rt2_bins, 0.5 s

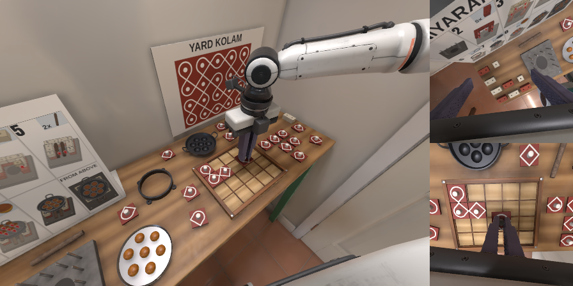R 438 -200 71, 1 0 -100, 20 -98 0, 10. L 276 430 238, 0 0 -100, 0 -100 0, 128. Base. Head -16 45. Camera 148 -23 450, 68 -19 -71, -27 -96 0

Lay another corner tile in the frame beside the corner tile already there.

0 83 190 116 128 128 128 254 128 128 128 128 128 128 0 128 128 128 128 128
